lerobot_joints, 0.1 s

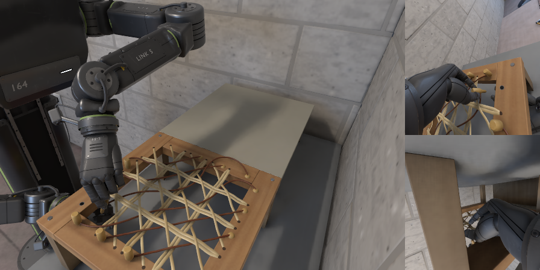R joints -12 34 -42 112 -105 -41 -10, 428 -149 840, 79 -30 53, 54 75 -38, 7, tips 12 25 105, 13 53 106, 6 36 60, -9 34 53, -18 32 48. L joints 92 10 -101 107 51 -57 61, 442 -136 915, 10 0 -100, -64 76 -7, 2, tips 13 -30 105, 13 -51 105, 6 -38 53, -9 -35 47, -18 -35 43. Torso joints 676. Base. Camera 731 -315 1261, -39 73 -56, 87 49 3
{"right_j1.pos": -12.0, "right_j2.pos": 33.7, "right_j3.pos": -42.2, "right_j4.pos": 112.4, "right_j5.pos": -104.7, "right_j6.pos": -40.8, "right_j7.pos": -10.1, "right_grip.pos": 8, "right_thumb_x.pos": 12.5, "right_thumb_y.pos": 25.5, "right_thumb_z.pos": 104.8, "right_index_x.pos": 12.9, "right_index_y.pos": 53.1, "right_index_z.pos": 105.8, "right_middle_x.pos": 5.7, "right_middle_y.pos": 36.4, "right_middle_z.pos": 60.0, "right_ring_x.pos": -8.6, "right_ring_y.pos": 34.2, "right_ring_z.pos": 53.0, "right_little_x.pos": -17.8, "right_little_y.pos": 32.2, "right_little_z.pos": 48.5, "left_j1.pos": 92.2, "left_j2.pos": 9.8, "left_j3.pos": -101.4, "left_j4.pos": 107.2, "left_j5.pos": 50.7, "left_j6.pos": -57.4, "left_j7.pos": 61.2, "left_grip.pos": 2, "left_thumb_x.pos": 12.5, "left_thumb_y.pos": -30.0, "left_thumb_z.pos": 104.9, "left_index_x.pos": 13.0, "left_index_y.pos": -50.8, "left_index_z.pos": 105.4, "left_middle_x.pos": 5.8, "left_middle_y.pos": -37.5, "left_middle_z.pos": 53.0, "left_ring_x.pos": -8.8, "left_ring_y.pos": -35.4, "left_ring_z.pos": 46.9, "left_little_x.pos": -18.3, "left_little_y.pos": -35.1, "left_little_z.pos": 43.0, "t1.pos": 676.4, "forward.pos": 0.0, "left.pos": 0.0, "turn_left.pos": 0.0}

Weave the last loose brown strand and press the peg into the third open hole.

{"right_j1.pos": -12.8, "right_j2.pos": 33.3, "right_j3.pos": -41.4, "right_j4.pos": 112.5, "right_j5.pos": -103.4, "right_j6.pos": -39.6, "right_j7.pos": -11.2, "right_grip.pos": 8, "right_thumb_x.pos": 12.5, "right_thumb_y.pos": 25.3, "right_thumb_z.pos": 104.8, "right_index_x.pos": 12.7, "right_index_y.pos": 52.3, "right_index_z.pos": 105.8, "right_middle_x.pos": 5.7, "right_middle_y.pos": 36.6, "right_middle_z.pos": 61.4, "right_ring_x.pos": -8.6, "right_ring_y.pos": 34.2, "right_ring_z.pos": 54.6, "right_little_x.pos": -17.4, "right_little_y.pos": 32.2, "right_little_z.pos": 48.7, "left_j1.pos": 97.5, "left_j2.pos": 7.7, "left_j3.pos": -101.4, "left_j4.pos": 108.9, "left_j5.pos": 54.1, "left_j6.pos": -57.7, "left_j7.pos": 53.6, "left_grip.pos": 0, "left_thumb_x.pos": 13.6, "left_thumb_y.pos": -40.5, "left_thumb_z.pos": 101.8, "left_index_x.pos": 14.8, "left_index_y.pos": -41.4, "left_index_z.pos": 102.1, "left_middle_x.pos": 5.8, "left_middle_y.pos": -37.6, "left_middle_z.pos": 53.0, "left_ring_x.pos": -9.0, "left_ring_y.pos": -35.5, "left_ring_z.pos": 46.5, "left_little_x.pos": -17.9, "left_little_y.pos": -35.1, "left_little_z.pos": 43.1, "t1.pos": 677.7, "forward.pos": 0.0, "left.pos": 0.0, "turn_left.pos": 0.0}
